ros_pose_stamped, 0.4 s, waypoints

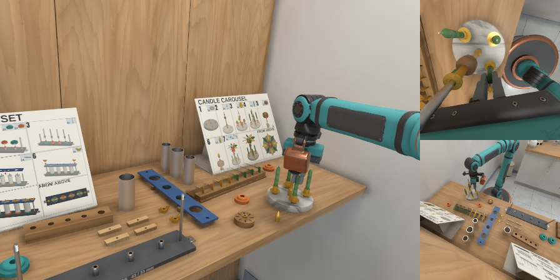R 402 -195 105, 0 0 -100, -98 -22 0, 11. Camera 56 700 517, 59 -74 -32, -77 -64 8
pose: {position: {x: 0.4021, y: -0.1948, z: 0.1052}, orientation: {x: 0.782, y: -0.624, z: 0.000, w: 0.000}}
gripper: {position: 0.0114}

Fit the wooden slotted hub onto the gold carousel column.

pose: {position: {x: 0.4021, y: -0.1951, z: 0.1053}, orientation: {x: 0.782, y: -0.624, z: 0.000, w: 0.000}}
gripper: {position: 0.0264}
